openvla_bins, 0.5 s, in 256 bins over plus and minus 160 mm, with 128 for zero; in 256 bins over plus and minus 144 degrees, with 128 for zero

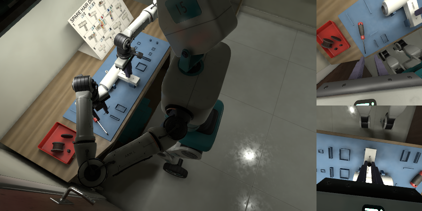R -168 -181 1192, -1 44 90, -46 80 -40, 15. L -262 40 966, 0 44 90, 75 -59 29, 38. Base. Camera 1091, 0 -44 -90

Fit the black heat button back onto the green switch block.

128 131 136 128 128 128 0 128 128 128 128 128 128 76 128 128 128
